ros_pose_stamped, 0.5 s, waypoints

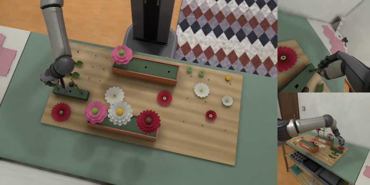R 603 -305 887, 0 0 -100, 13 -99 0, 1, tips 14 31 104, 20 45 105, 6 46 105, -9 33 53. Base. Camera 887 141 1859, -31 -8 -95, -21 98 -1
pose: {position: {x: 0.6028, y: -0.3045, z: 0.8872}, orientation: {x: -0.998, y: -0.066, z: 0.000, w: 0.001}}
gripper: {position: 0.0014}
thumb: {thumb_x: 0.0136, thumb_y: 0.0311, thumb_z: 0.1040}
index: {index_x: 0.0197, index_y: 0.0445, index_z: 0.1046}
middle: {middle_x: 0.0057, middle_y: 0.0456, middle_z: 0.1048}
ring: {ring_x: -0.0086, ring_y: 0.0335, ring_z: 0.0526}
base: {forward: 0.0000, left: 0.0000, turn_left: 0.000}

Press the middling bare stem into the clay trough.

pose: {position: {x: 0.6024, y: -0.3026, z: 0.9330}, orientation: {x: -0.998, y: -0.071, z: -0.001, w: -0.002}}
gripper: {position: 0.0000}
thumb: {thumb_x: 0.0139, thumb_y: 0.0375, thumb_z: 0.1021}
index: {index_x: 0.0193, index_y: 0.0427, index_z: 0.1039}
middle: {middle_x: 0.0054, middle_y: 0.0421, middle_z: 0.1032}
ring: {ring_x: -0.0086, ring_y: 0.0335, ring_z: 0.0493}
base: {forward: 0.0000, left: -0.0002, turn_left: 0.000}
